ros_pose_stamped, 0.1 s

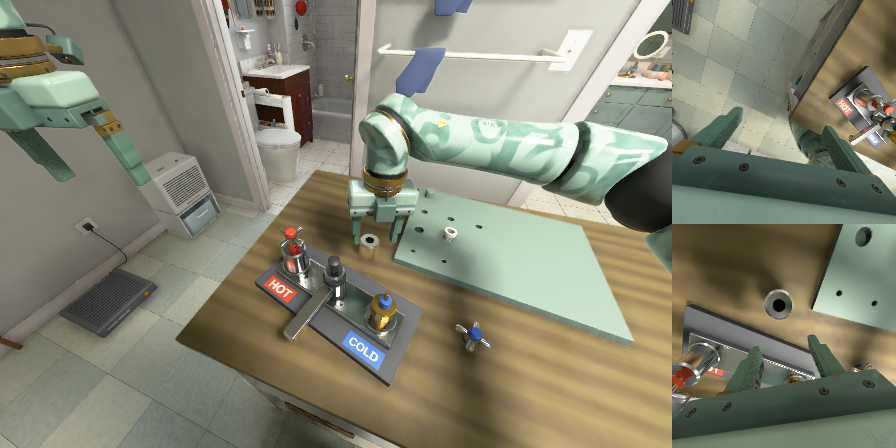R 498 -45 112, -2 -1 -100, 12 -99 0, 64. L 436 368 273, 0 0 -100, 0 -100 0, 110. Base. Camera 181 7 441, 73 6 -69, 8 -100 0
right_pose: {position: {x: 0.4982, y: -0.0448, z: 0.1119}, orientation: {x: 0.998, y: 0.058, z: -0.010, w: 0.002}}
right_gripper: {position: 0.0643}
left_pose: {position: {x: 0.4360, y: 0.3685, z: 0.2727}, orientation: {x: -1.000, y: 0.000, z: 0.000, w: 0.000}}
left_gripper: {position: 0.1100}
base: {forward: 0.0000, left: 0.0000, turn_left: 0.000}

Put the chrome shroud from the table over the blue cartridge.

right_pose: {position: {x: 0.5308, y: -0.0419, z: 0.0876}, orientation: {x: 0.991, y: 0.135, z: -0.006, w: 0.003}}
left_pose: {position: {x: 0.4360, y: 0.3686, z: 0.2727}, orientation: {x: -1.000, y: 0.000, z: 0.000, w: 0.000}}
base: {forward: -0.0001, left: 0.0000, turn_left: 0.000}
